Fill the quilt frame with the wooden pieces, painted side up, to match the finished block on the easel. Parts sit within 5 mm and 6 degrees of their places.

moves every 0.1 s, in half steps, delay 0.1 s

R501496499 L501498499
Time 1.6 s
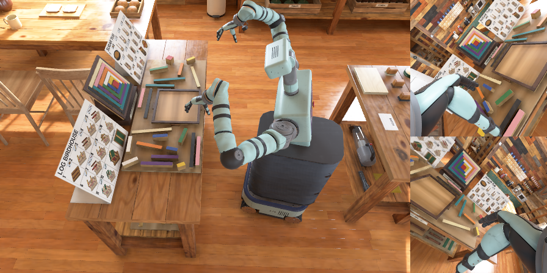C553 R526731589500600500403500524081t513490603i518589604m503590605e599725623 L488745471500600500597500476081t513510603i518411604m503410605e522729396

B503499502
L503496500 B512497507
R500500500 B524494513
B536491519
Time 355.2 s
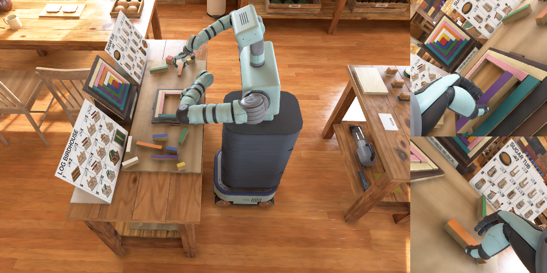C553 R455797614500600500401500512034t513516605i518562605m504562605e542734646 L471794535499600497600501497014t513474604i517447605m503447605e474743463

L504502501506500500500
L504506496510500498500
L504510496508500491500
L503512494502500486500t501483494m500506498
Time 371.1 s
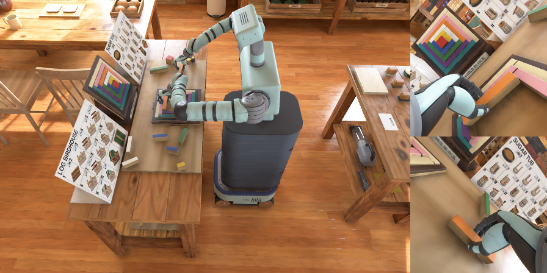C553 R455801614500600500401500512018t513524605i518554606m503554606e542738646 L437796535497600503600503498014t511475605i518448606m503447605e472734460

R503480497t502521494i499492497m500493498 L504508498
R501474499i499490497
R501482499m501493497
Ri500489496m501492497
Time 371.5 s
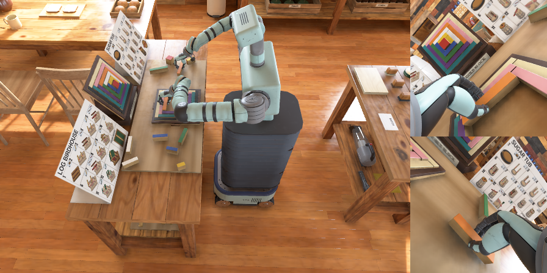C553 R455798614500600500401500512014t513527604i517554605m503554606e542735646 L437798535490599503599510498014t512475605i518448606m503447605e473736461

Rt501517494
Rm500492497
hold
hold
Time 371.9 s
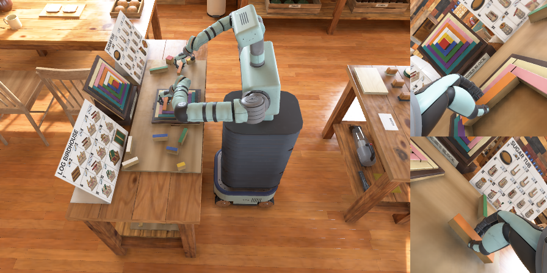C553 R455798614500600500401500512014t513527604i518554605m504554605e542735646 L437798535490599503599510498014t512475605i518448606m503447605e473736461

R500494497
hold
hold
hold
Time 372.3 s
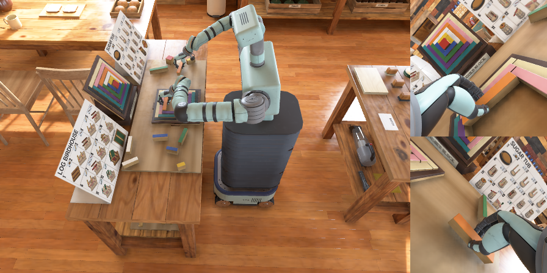C553 R455798613500600500401500512014t513527604i518554605m503554605e541735646 L437798535490599503599510498014t512475605i518448606m503447605e473736461

R502482477500484500500 L500498497t501490497i500507498m500503499
R503466452500466500500 L499498499t500501500i500501500m500501500
R504450430501448501500 Li500499500m500499500
R505444415500434500500 L500498497t500501500i500498500m500498500
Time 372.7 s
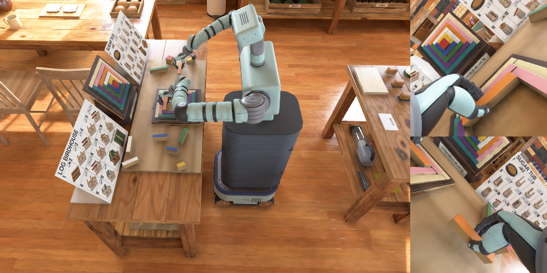C553 R455793606500600500400500495014t513527604i518554605m503554605e540733646 L437798535490599503599510498017t512477605i518448606m503447605e473736461

R503462408500428500500 Lt500501500i500497500m500497500
R503484405499426501500 L501494499t500502500i500496500m500496500e499492504
R504494406497426500500 L501482499t500507499i500489499m500491500
R504496406499426499500 L504468496t501507499
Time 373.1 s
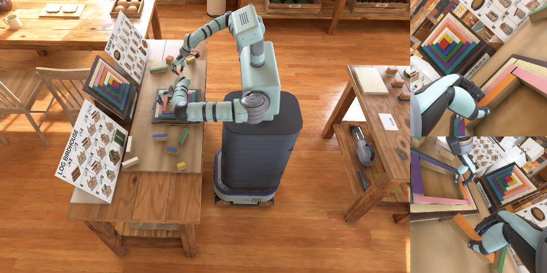C553 R455787587499600501417500444014t513527604i518554605m503554605e534734644 L437798535490599503599510498022t511478605i518445606m503444605e473735461

R504496404500428500500 L514462475500504500500i500494500m500495500
R505494402499428499500e427554455 L526466451499508499500t501502500
R504496404499426499500 L539478425498510496500m501500500
R503498408499430501500 L551492406497514494500
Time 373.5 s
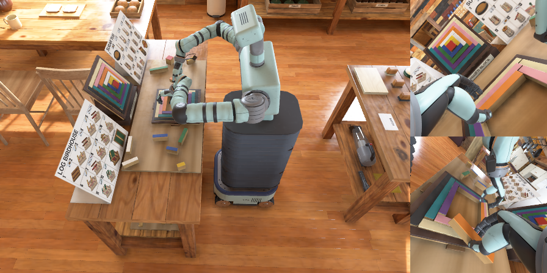C553 R455787566500600500460500408014t513527604i518554605m503554605e519744637 L440791528490599503599510494035t512485604i518437606m503437605e472731454

R505510426499444501500 L555498396497514494500
R503522449500462500500 L555498396497514494500e523482394
R503514473500480500500 L558498398495516493500
R504502493 L558498398495514493500
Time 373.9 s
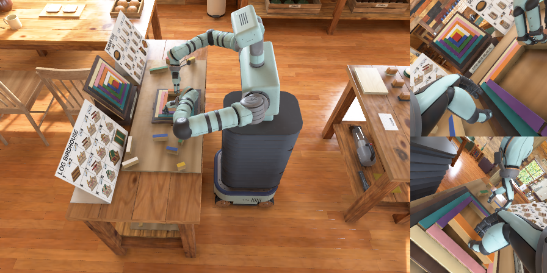C553 R455791552500600500497500400014t513527604i518554605m503554605e506752626 L452791505494600502598506482035t513484604i518437606m504437605e475727431

L555500398497514492500
L553506403498514493500
L544518419497512494500
L531526442498508496500
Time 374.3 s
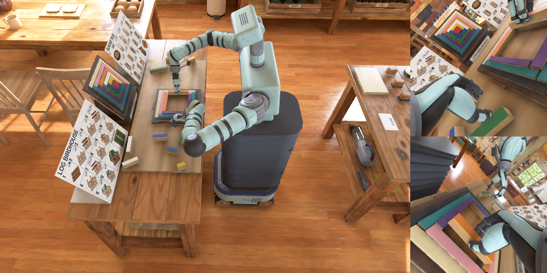C553 R456791552500600500498500400014t513527604i518554605m503554605e506753626 L463792484498600501596502472035t513484604i518437606m504437605e487724408

L517516472500504497500e522498476
L505504491
hold
hold
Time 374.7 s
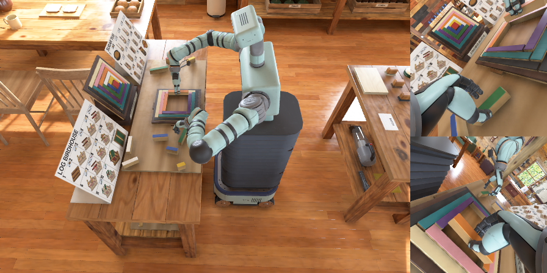C553 R456791552500600500498500400014t513527604i518554605m503554605e505753626 L466795478500600501595500469035t513484604i518437606m504437605e493724400

Rm500491496
hold
R500502500500498497500
R497512500498494496500
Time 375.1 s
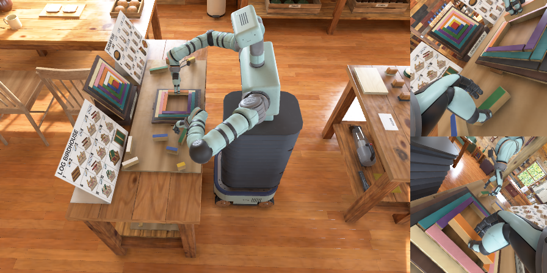C553 R456791552500600500498500400014t513527605i518554605m503553605e505753626 L466795478500600501595500469035t513484604i518437606m504437605e493724400

R494514500498494496500
R493506502
R496500502500500503500
R503504500501500511500
